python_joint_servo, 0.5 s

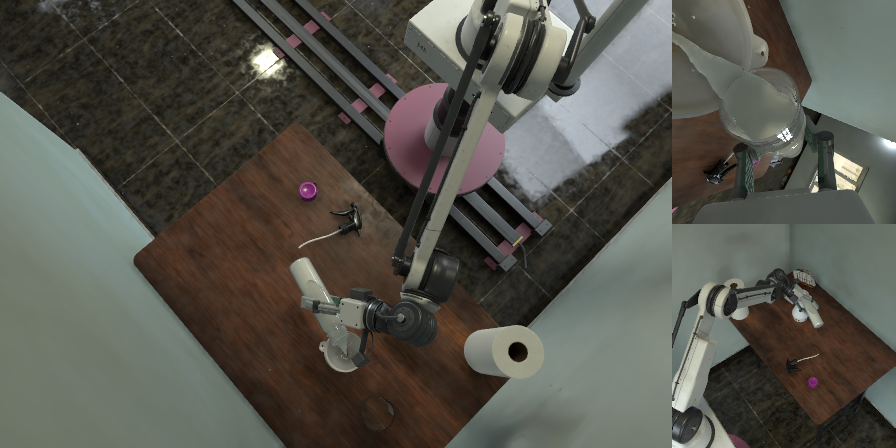R joints -28 54 129 -52 88 158, 820 194 196, 40 -68 -62, 59 -33 74, 48. Torso joints 310. Camera 864 295 1287, -17 -18 -97, -74 67 1
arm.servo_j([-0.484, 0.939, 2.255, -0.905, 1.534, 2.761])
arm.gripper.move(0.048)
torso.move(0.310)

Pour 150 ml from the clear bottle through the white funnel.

arm.servo_j([-0.490, 0.951, 2.250, -0.943, 1.559, 2.740])
arm.gripper.move(0.043)
